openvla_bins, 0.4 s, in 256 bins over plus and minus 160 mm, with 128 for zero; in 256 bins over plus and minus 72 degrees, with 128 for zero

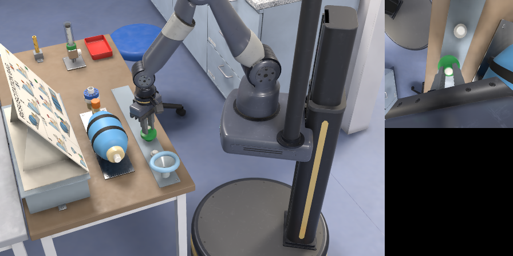R -152 1 1783, 1 76 65, -61 52 -60, 20. Base. Camera 1214, -1 -76 -65

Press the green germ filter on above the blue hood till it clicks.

120 112 120 128 128 128 24 128 128 128
